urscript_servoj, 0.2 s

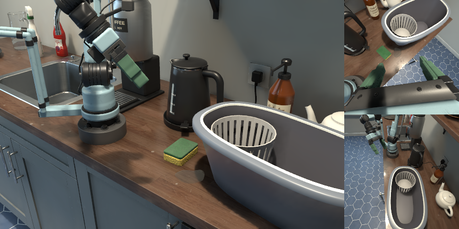R joints 0 -21 84 37 86 75, 275 127 298, 6 59 -80, 96 18 21, 94. Camera 1012 140 572, -89 8 -45, 10 100 -1
servoj([-0.0008, -0.3591, 1.4704, 0.6379, 1.5054, 1.3007])
rq_move(0)

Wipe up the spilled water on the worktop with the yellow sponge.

servoj([-0.0390, -0.3521, 1.5574, 0.6413, 1.5504, 0.9133])
